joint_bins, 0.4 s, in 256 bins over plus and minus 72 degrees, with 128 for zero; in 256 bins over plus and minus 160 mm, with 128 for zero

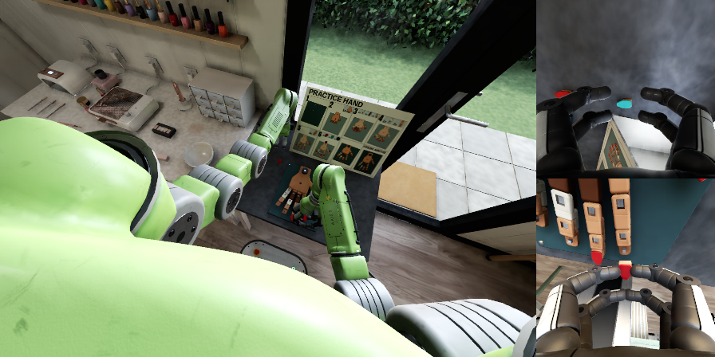R joints -26 -45 86 54 131 146 -133, 290 -49 53, -34 1 -94, 21 -97 -9, 11, tips 18 -13 130, 18 13 130, -18 5 130, -18 -6 130. L joints -2 38 12 42 143 112 -21, 643 180 29, 0 0 -100, 97 24 0, 36, tips 18 26 131, 18 -26 131, -18 -26 131, -18 26 131. Torso joints 695. Base. Camera 92 24 761, 41 17 -90, 38 -93 0

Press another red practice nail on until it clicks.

127 131 124 127 130 125 130 0 128 128 128 128 128 128 128 128 128 128 128 128 128 128 128 128 128 128 128 72 128 128 128 128 128 128 128 128 128 128 128 128 128 128 128 128
